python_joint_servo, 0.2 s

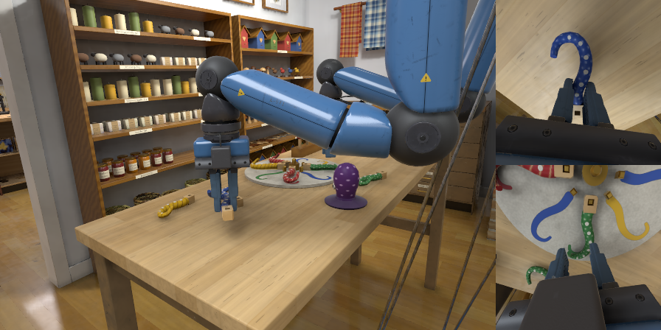R joints -22 8 104 0 -111 -32, 447 -68 71, 0 0 -100, 80 -60 0, 35. L joints 33 -10 122 -1 -112 112, 317 373 66, 0 1 -100, -58 -82 -1, 19. Torso joints 743. Base. Camera -167 661 285, 79 -56 -25, -59 -81 -5
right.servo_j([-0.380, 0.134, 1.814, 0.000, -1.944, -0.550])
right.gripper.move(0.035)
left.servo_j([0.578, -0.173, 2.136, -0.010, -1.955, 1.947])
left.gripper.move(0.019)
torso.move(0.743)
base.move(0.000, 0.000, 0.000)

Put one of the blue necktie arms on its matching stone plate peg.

right.servo_j([-0.394, -0.023, 2.024, -0.005, -1.979, -0.721])
left.servo_j([0.419, -0.186, 2.175, -0.001, -1.975, 1.752])
left.gripper.move(0.000)
